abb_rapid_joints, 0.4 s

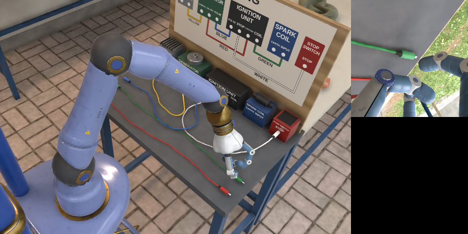R joints 5 19 -23 114 -31 38 87, 429 -293 39, 1 -50 -87, 1 -87 50, 29, tips 0 24 106, 19 11 133, -19 11 132. Torso joints 378. Base. Camera -163 -535 910, 52 44 -73, 69 -72 5
MoveAbsJ [4.7,19.3,-23.4,114.1,-31.5,38.0,86.8], vmax, fine, tool0;
g_MoveTo 29.3;
Set_thumb [0.0,23.8,105.6];
Set_index [19.4,10.9,132.9];
Set_middle [-19.0,11.1,132.4];
Set_torso [377.5];
Set_base [0.0,0.0,0.0];

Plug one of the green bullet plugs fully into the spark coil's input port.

MoveAbsJ [4.7,19.5,-23.5,114.4,-31.6,37.6,87.0], vmax, fine, tool0;
g_MoveTo 32.2;
Set_thumb [0.0,28.5,101.8];
Set_index [19.5,11.2,133.2];
Set_middle [-18.8,11.3,133.1];
Set_base [0.1,0.0,0.0];
